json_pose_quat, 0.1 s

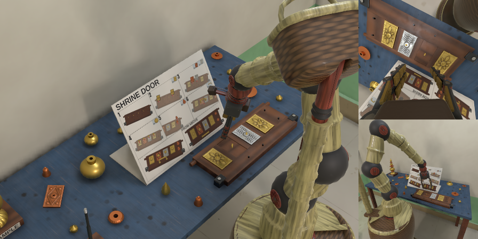R 365 -245 115, 22 -17 -96, -26 94 -22, 72. Base. Camera -198 1003 1422, 38 -62 -69, -85 -52 1
{"arm": {"position": [0.365, -0.245, 0.115], "rotation": [0.096, -0.142, 0.980, -0.100], "gripper": 0.072}, "base": [0.000, 0.000, 0.000]}

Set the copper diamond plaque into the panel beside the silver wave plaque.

{"arm": {"position": [0.386, -0.193, 0.130], "rotation": [0.156, -0.216, 0.955, -0.133]}}
